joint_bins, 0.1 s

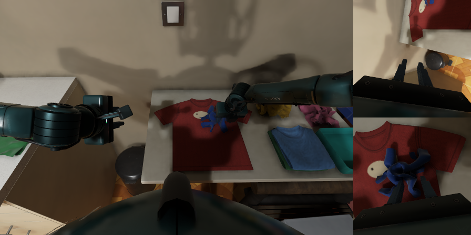R joints 86 28 -124 72 -100 42 55, 592 -207 857, 32 0 -95, 0 -100 0, 44. L joints 105 56 -122 140 -151 64 10, 434 167 1048, 71 -15 -69, -69 0 -72, 28. Torso joints 481. Base. Head 0 48. Camera 108 0 1407, 67 0 -74, 0 -100 0

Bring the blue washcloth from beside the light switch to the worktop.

128 128 128 128 128 128 128 86 128 128 128 128 128 128 128 66 128 128 128 128 128 128
